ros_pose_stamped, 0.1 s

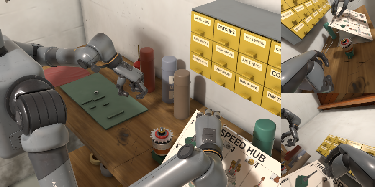R 473 -359 1131, 62 55 -56, 40 39 83, 12, tips 17 32 124, 25 61 124, 6 61 124, -14 61 121. L 467 -13 1061, 1 -1 -100, -67 74 -1, 15, tips 17 -24 108, 26 -68 109, 6 -44 74, -13 -40 67. Base. Camera -139 -918 1780, 48 68 -54, 80 -60 -5
right_pose: {position: {x: 0.4725, y: -0.3587, z: 1.1308}, orientation: {x: 0.350, y: 0.810, z: 0.427, w: 0.196}}
right_gripper: {position: 0.0125}
right_thumb: {thumb_x: 0.0167, thumb_y: 0.0323, thumb_z: 0.1236}
right_index: {index_x: 0.0248, index_y: 0.0612, index_z: 0.1245}
right_middle: {middle_x: 0.0056, middle_y: 0.0614, middle_z: 0.1243}
right_ring: {ring_x: -0.0139, ring_y: 0.0614, ring_z: 0.1213}
left_pose: {position: {x: 0.4670, y: -0.0131, z: 1.0611}, orientation: {x: -0.357, y: 0.934, z: -0.005, w: 0.003}}
left_gripper: {position: 0.0148}
left_thumb: {thumb_x: 0.0169, thumb_y: -0.0244, thumb_z: 0.1076}
left_index: {index_x: 0.0259, index_y: -0.0679, index_z: 0.1087}
left_middle: {middle_x: 0.0056, middle_y: -0.0437, middle_z: 0.0744}
left_ring: {ring_x: -0.0131, ring_y: -0.0401, ring_z: 0.0665}
base: {forward: 0.0000, left: 0.0000, turn_left: 0.000}

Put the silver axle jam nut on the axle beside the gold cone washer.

right_pose: {position: {x: 0.4723, y: -0.3587, z: 1.1309}, orientation: {x: 0.351, y: 0.810, z: 0.427, w: 0.196}}
right_thumb: {thumb_x: 0.0171, thumb_y: 0.0319, thumb_z: 0.1233}
right_index: {index_x: 0.0247, index_y: 0.0614, index_z: 0.1245}
right_middle: {middle_x: 0.0056, middle_y: 0.0607, middle_z: 0.1246}
right_ring: {ring_x: -0.0139, ring_y: 0.0613, ring_z: 0.1213}
left_pose: {position: {x: 0.4704, y: 0.0401, z: 1.0482}, orientation: {x: -0.376, y: 0.926, z: -0.001, w: 0.004}}
left_gripper: {position: 0.0145}
left_thumb: {thumb_x: 0.0170, thumb_y: -0.0244, thumb_z: 0.1069}
left_index: {index_x: 0.0257, index_y: -0.0679, index_z: 0.1086}
left_middle: {middle_x: 0.0056, middle_y: -0.0437, middle_z: 0.0737}
left_ring: {ring_x: -0.0132, ring_y: -0.0401, ring_z: 0.0666}
base: {forward: 0.0000, left: 0.0001, turn_left: 0.000}
